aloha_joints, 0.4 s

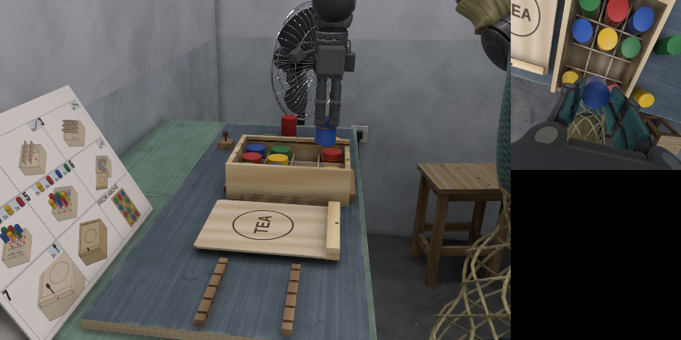R joints 147 32 36 130 -59 -54 81, 548 -140 186, 1 -1 -100, -30 -95 1, 43. Torso joints 596. Base. Camera 857 827 469, -14 -91 -38, -99 16 -1
[2.561, 0.563, 0.629, 2.261, -1.022, -0.949, 1.421, 0.39, 0.596, 0.000, 0.000, 0.000]

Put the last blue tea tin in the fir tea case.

[2.555, 0.545, 0.632, 2.293, -1.036, -0.918, 1.481, 0.30, 0.596, 0.000, 0.000, 0.000]
